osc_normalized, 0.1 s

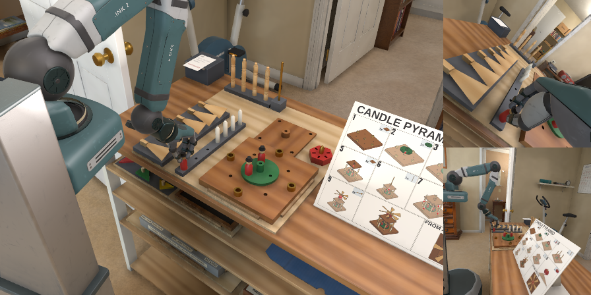R 384 -88 71, 3 -1 -100, 95 -31 3, 9, tips 15 32 124, 24 57 125, 7 57 125. Base. Camera -418 -545 843, 72 30 -63, 38 -92 -1

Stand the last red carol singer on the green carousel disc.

[0.003, -0.008, 0.075, 0.000, 0.000, 0.000, 1.00, 0.000, 0.000, 0.000, 0.000, 0.000, 0.000, 0.000, 0.000, 0.000, 0.000, 0.000, 0.000]
